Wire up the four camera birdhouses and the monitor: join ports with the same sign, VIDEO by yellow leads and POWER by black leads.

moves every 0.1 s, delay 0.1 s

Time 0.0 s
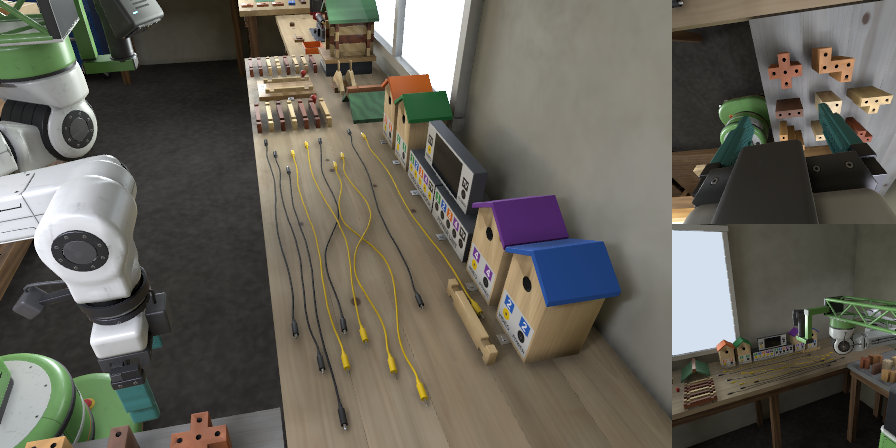C537 R442625338500600500526500404094e357576346

hold
R500498500
R500492500e500492500
R500484500e500484500
R500477500e500478500
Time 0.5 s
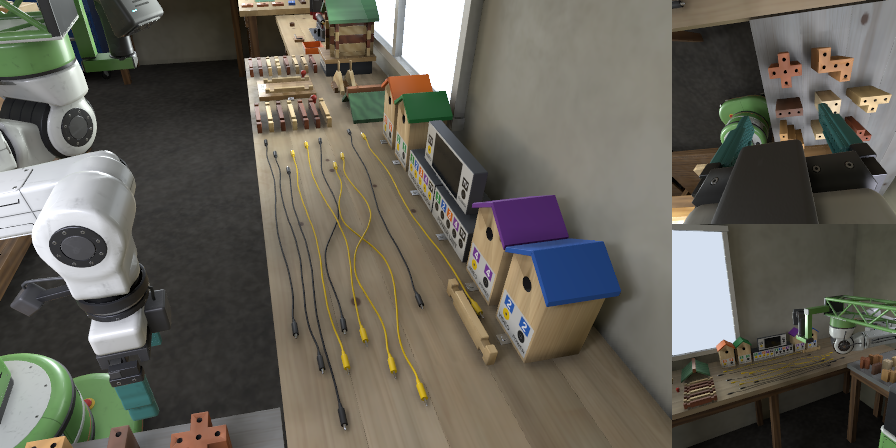C537 R442622338500600500526500404094e357572346

R500473500e500476500
R500473500e500476500
R500476500e500476500
R500478500e500477500
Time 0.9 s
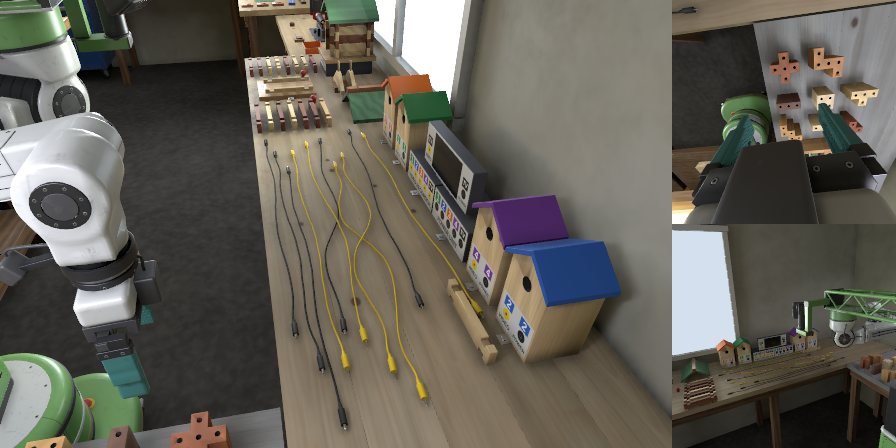C537 R442611338500600500526500404094e357562346

R500477500e500477500
R500477500e500477500
R500477500e500477500
R499479500e499479500
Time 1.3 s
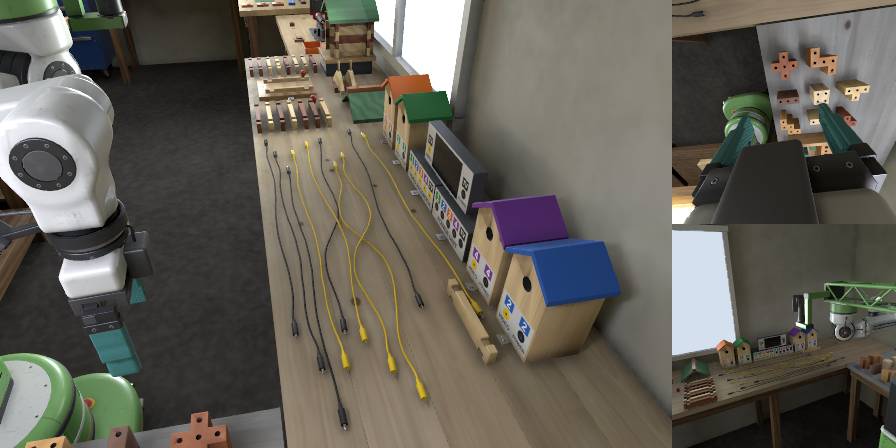C537 R442601338500600500526500404094e357552346

R499483500e499481500
R500491501e499488500
hold
hold
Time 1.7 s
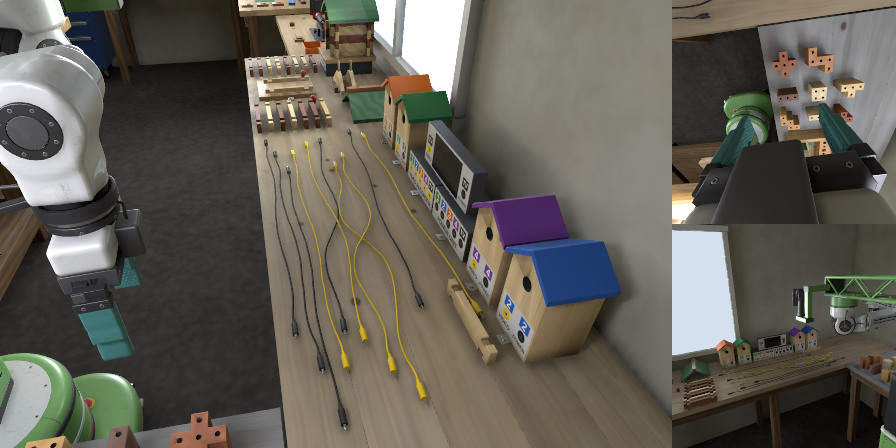C537 R442597338500600500526500403094e356547346

hold
hold
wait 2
B504502499
B510505498
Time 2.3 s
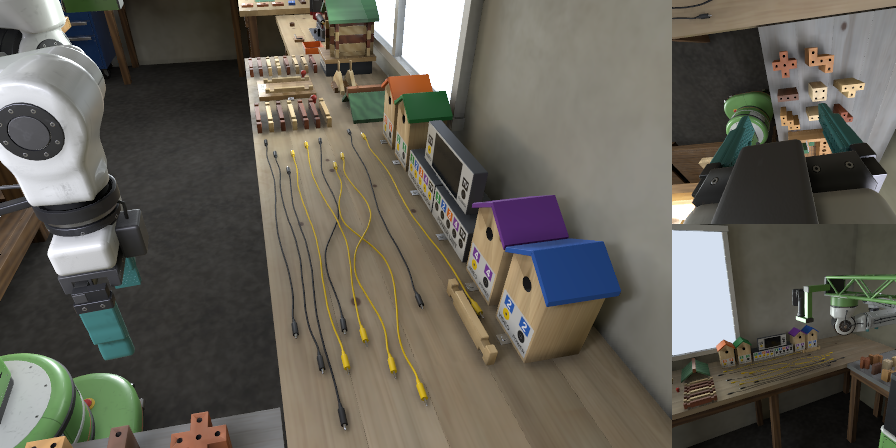C537 R442597338500600500526500403094e357547347

B516508498
B522511497
B528514496
B533517495
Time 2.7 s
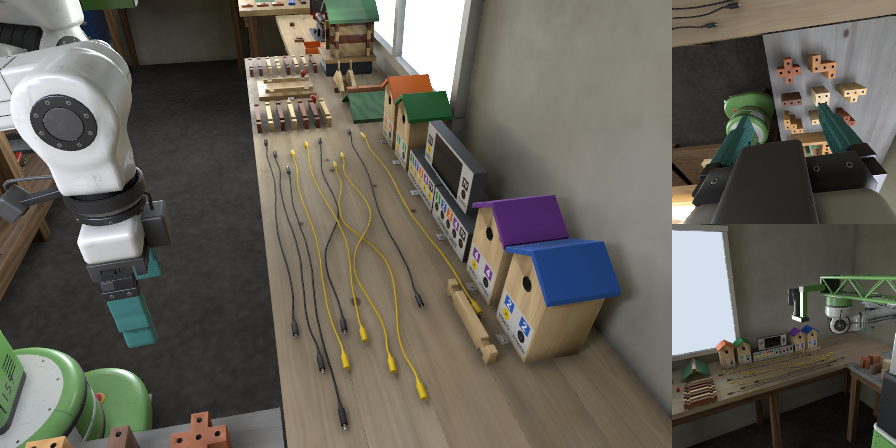C537 R449597344500600500525500403094e364547353

B536519494
B539520493
B542521493
B544521493
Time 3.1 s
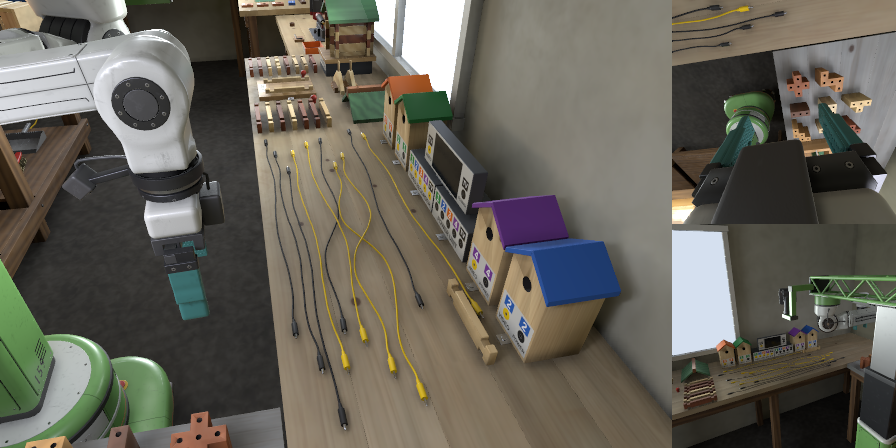C537 R462597354500600500523500403094e377547365

B544522493
B542522494
B540521494
B538519494
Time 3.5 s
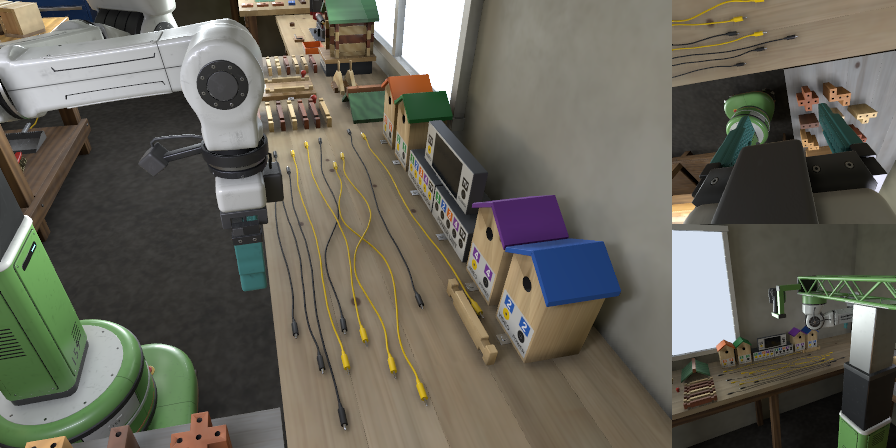C537 R476597365500600500521500402094e392547377

B535517494
B531515495
B525513496
B519510497
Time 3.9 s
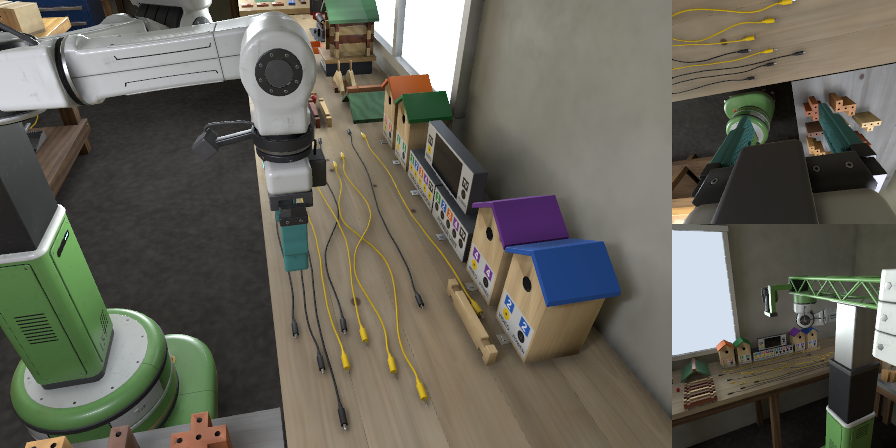C537 R487597372500600500520500402094e402547386

B513506498
B507503499
hold
hold
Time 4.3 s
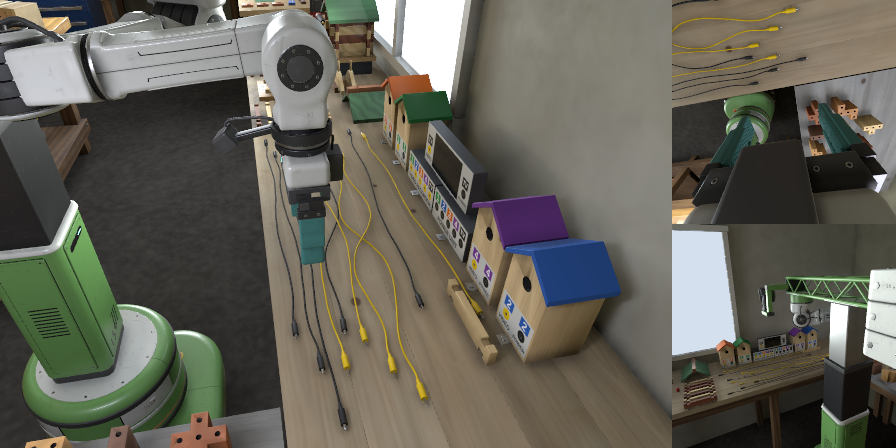C537 R490597374500600500519500402094e405547388

hold
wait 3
R502498500500500499500
R505496500
R508494500499500497500e505506498
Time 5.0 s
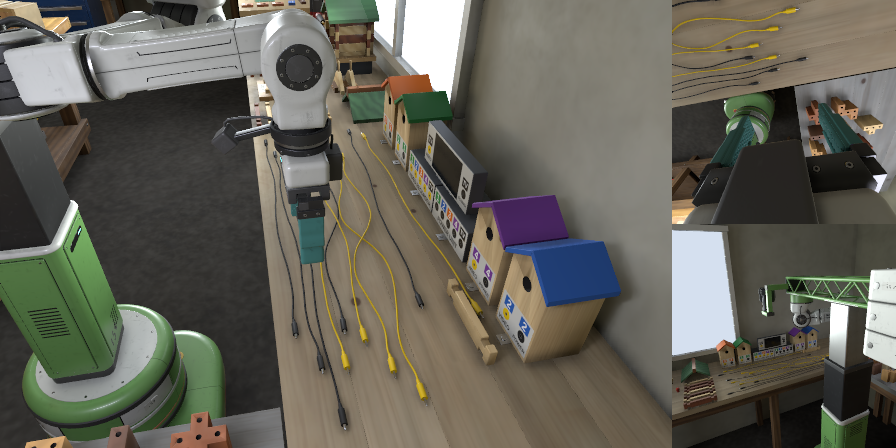C537 R490597374501600500519500402094e406547388

R511492500499500496500e504509498
R514490500499501495500e505509498
R517488500498501494500e508511497
R518485500498501493500e508512497
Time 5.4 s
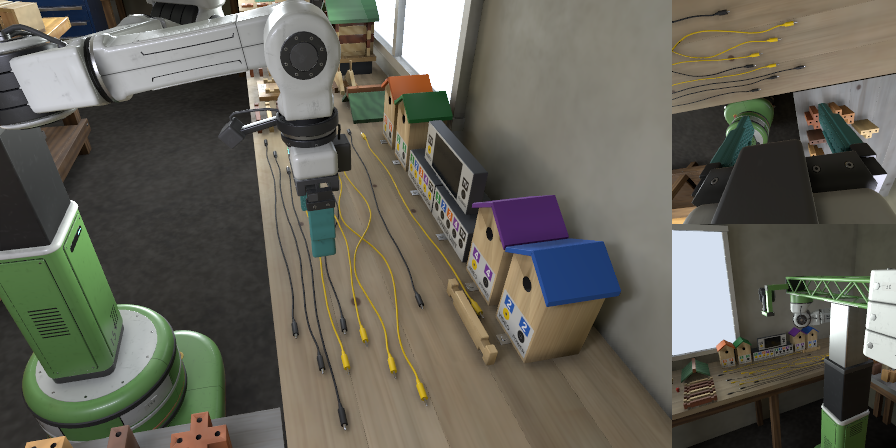C537 R495593374507600499519497402094e408551387

R519482500499502492500e509513497
R521481500499503490500e512518496
R522479500500503489500e513521497
R521477499500504489500e515522497
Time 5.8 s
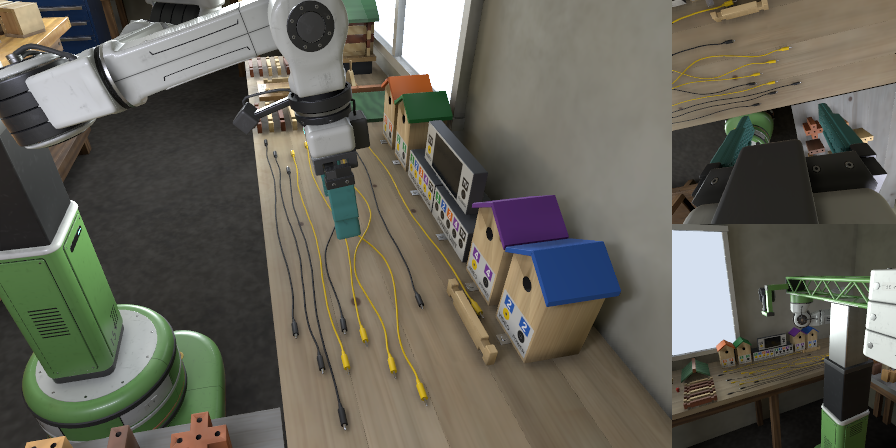C537 R504585374519598496515493401094e413558386

R521475498500505488500e515522498
R519474497501506487500e516523499
R517473495502507486500e517524500
R514476494504508486500e518528501
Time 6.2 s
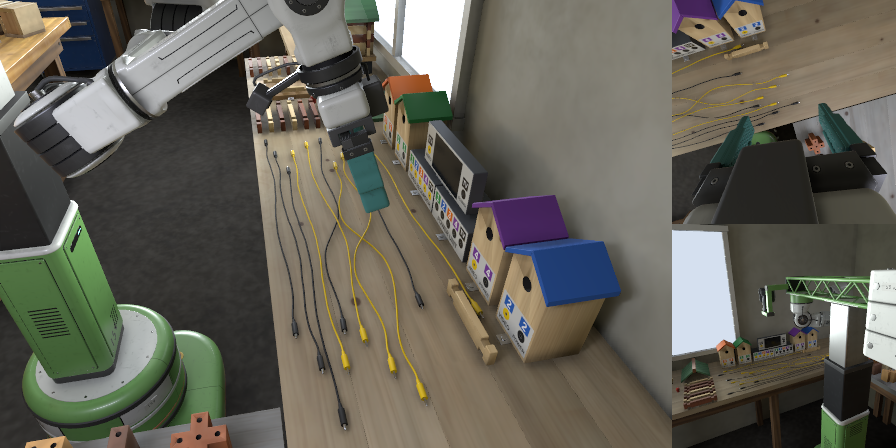C537 R512575373536593495506493400094e420568385

R511475492505509485500e520528502
R508476489506510484500e520530504
R506478486506511484500e522532506
R503480482507513484500e524530507
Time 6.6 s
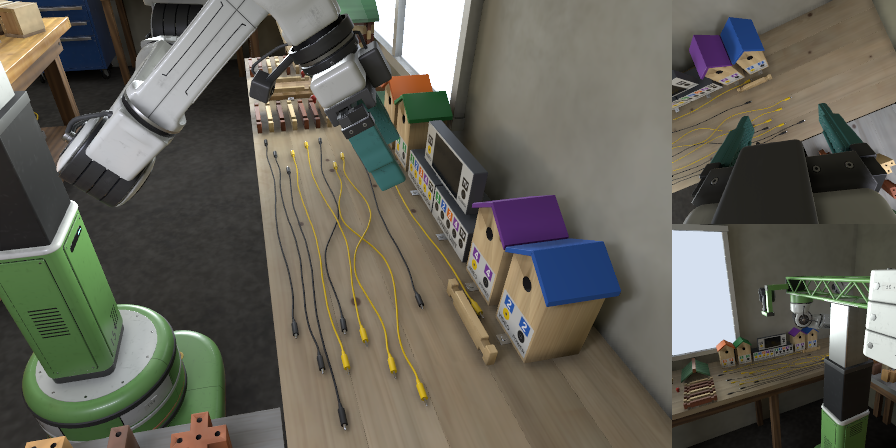C537 R516564369555583496492501400094e428580386

R501482478507515484500e526530509
R499484474507516484500e529530511
R497487470506518484500e531529513
R495491465506520484500e533528515
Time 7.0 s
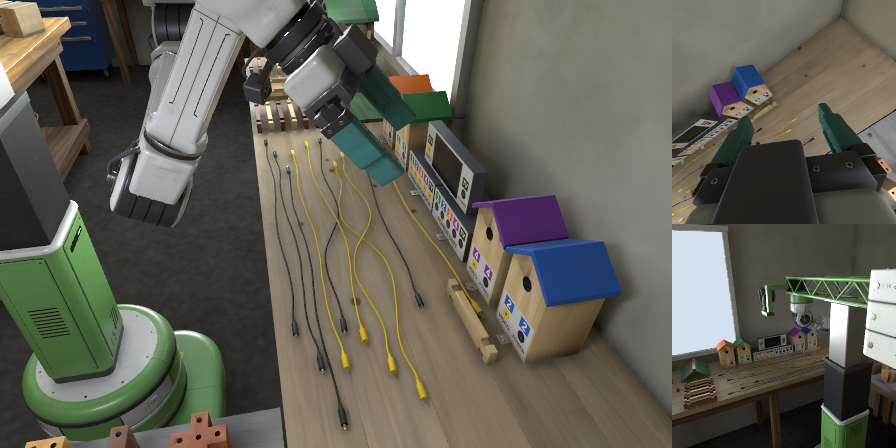C537 R516557359572569490472515405094e440592391

R492496462506522484500e534526517
R488504460506524486500e534525519
R483513460507525488500e533524521
R478523462508526490500e533523523
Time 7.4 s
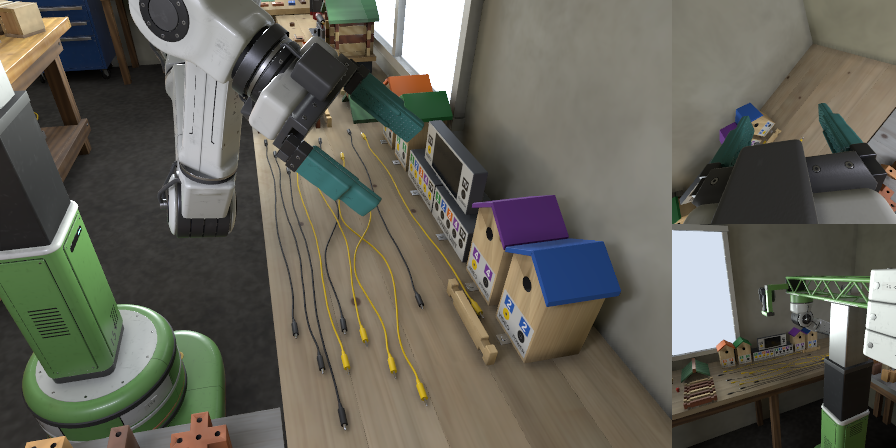C537 R512557343579554471448533421094e454602398

R474534466510526493500e531523526
R471545472511526496500e530522528
R470553479511526499500e529521529
R471556487511524502500e529519530
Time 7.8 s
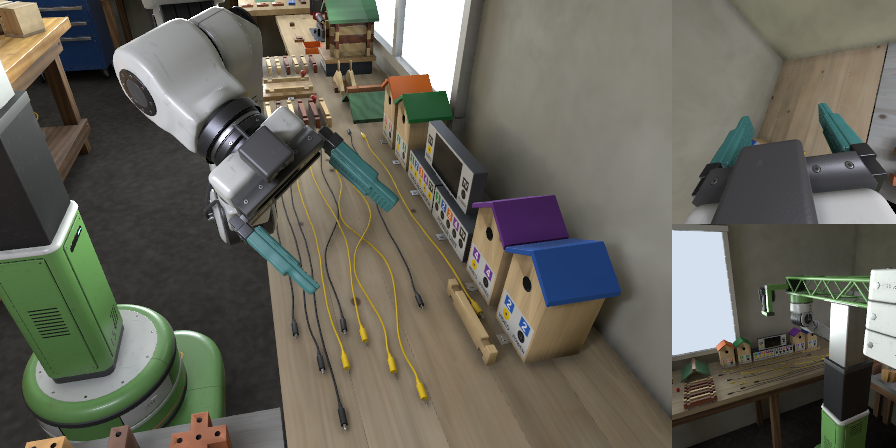C537 R501573329569553451428549450094e467612410

R476551495508520505500e530513530
R485539503505514507500e533506529
R497526510501508508500e535499527
R508512514497502508500e537493526
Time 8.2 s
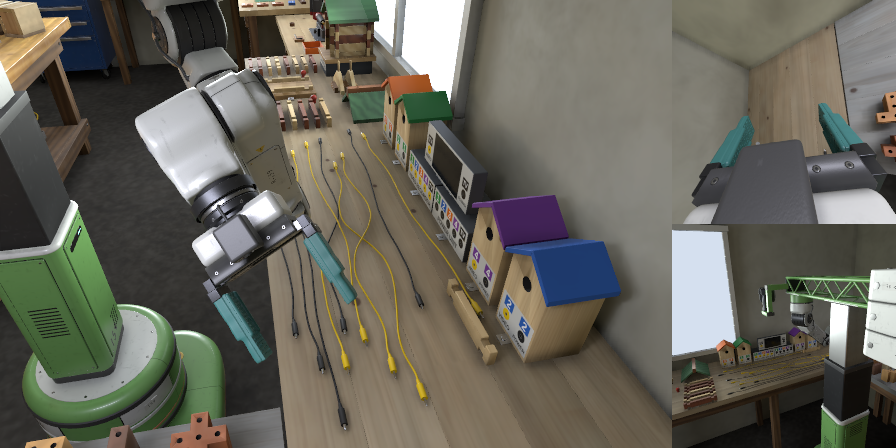C537 R492593328552563442416548475094e480615422

R517502517495497508500e539488526
R524497520494494508500e539484527
R528496522494492508500e538482529
R528498525495491508500e536481532
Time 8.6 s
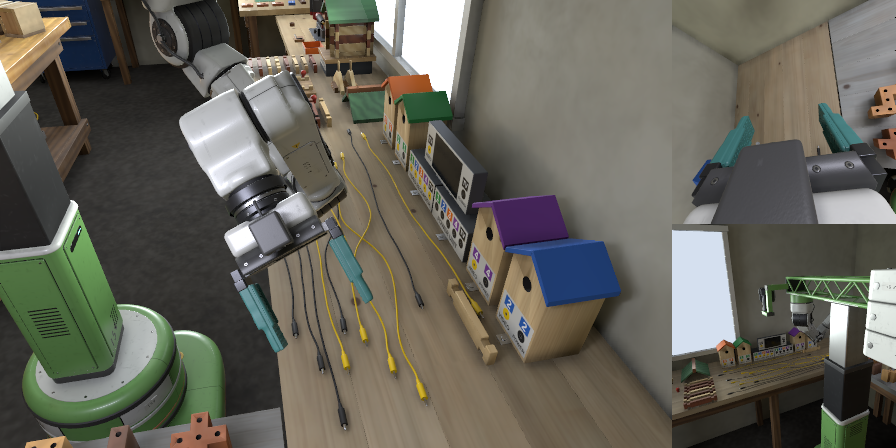C537 R500595336548564440412536468094e496610434

R528502528496490508500e533482534
R527506531497490508500e530482537
R526510533498489508500e527483538
R525513535499489508500e524483539
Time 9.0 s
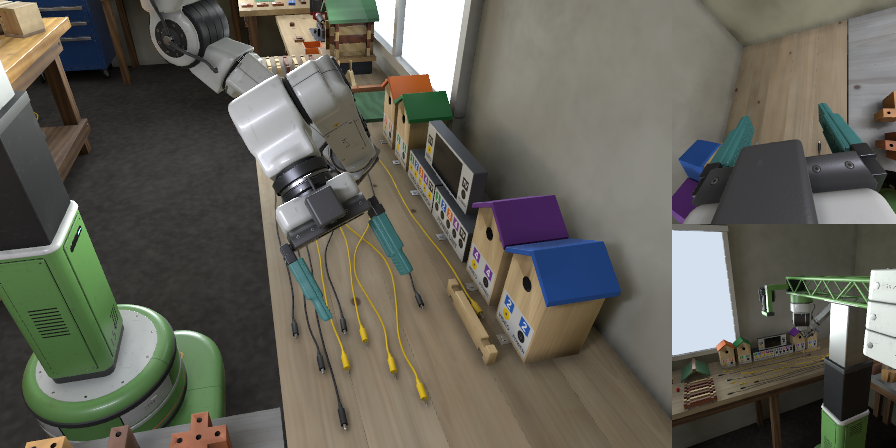C537 R511597348549566444415524454094e508602449

R524516536500489509500e521483539
R522517538501488509500e518482539
R520518540502488509500e514484539
R518519541502488509500e511486538
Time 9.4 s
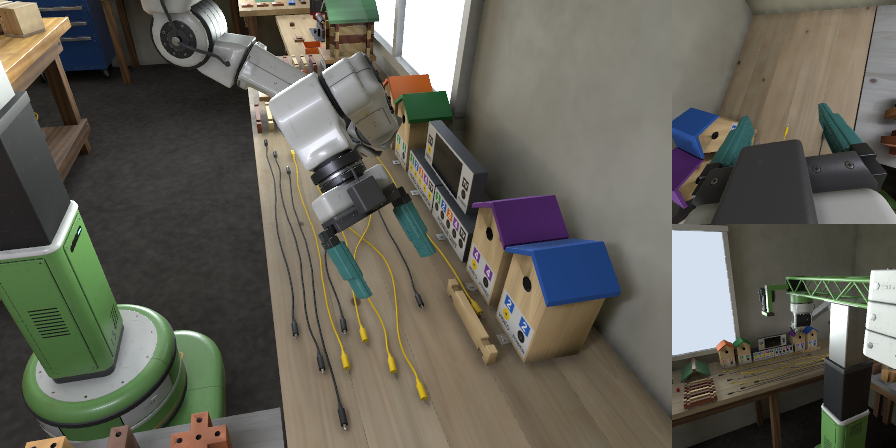C537 R521604364550573452422514439094e516596466

R516520541502488509500e509486538
R514520540502487509500e507486536
R512519540502487509500e504487533
R510518539503488508500e503488532
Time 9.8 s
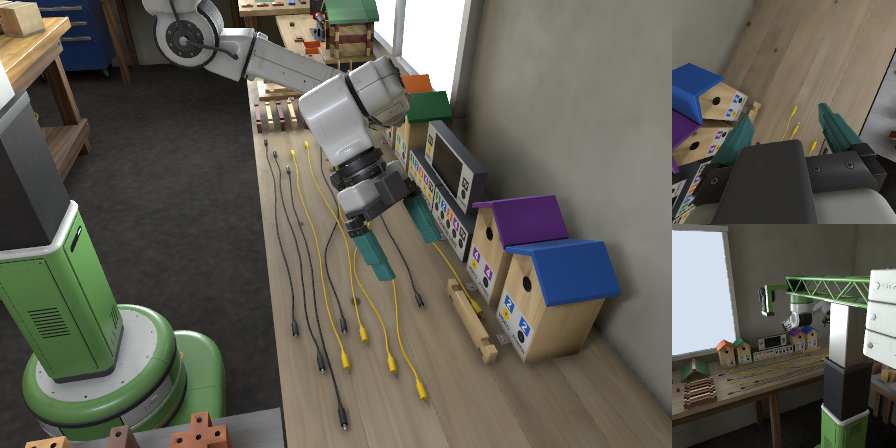C537 R528612381548580463433506426094e519590481

R509516537503489507500e501489529
R507515535502489507500e500490527
R505514532502489507500e499492524
R504513530502490506500e499491523
